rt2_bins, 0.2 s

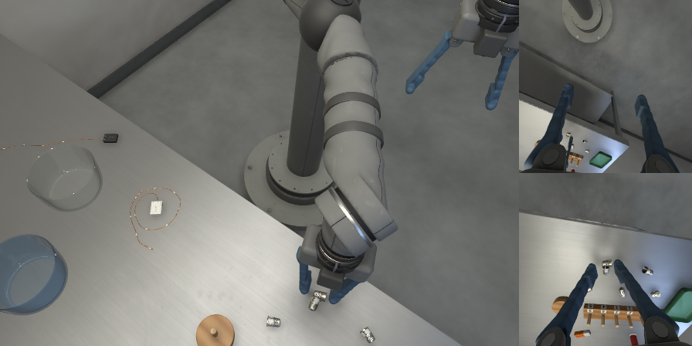R 739 -250 44, 6 -4 -100, 51 86 0, 35. L 489 45 203, 0 0 -100, 47 88 0, 124. Camera 897 -393 692, -53 11 -84, 20 98 0

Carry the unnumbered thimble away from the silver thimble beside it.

0 128 129 126 130 128 124 183 128 128 128 128 128 128 0
